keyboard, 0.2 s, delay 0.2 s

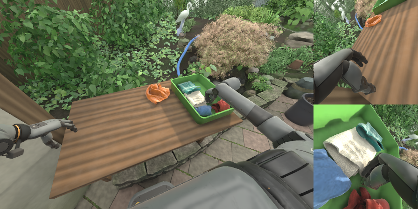R 393 554 547, 20 98 -6, -33 13 93, 6, tips 16 36 124, 25 59 125, 6 58 125, -14 58 121. L -424 457 218, 0 100 1, -35 1 -93, 69, tips 16 -4 124, 27 -90 125, 6 -90 125, -16 -90 121. Base. Camera 580, 0 73 68, 100 0 0

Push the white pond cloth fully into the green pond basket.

R> d1 s2 index 0 -1 -2
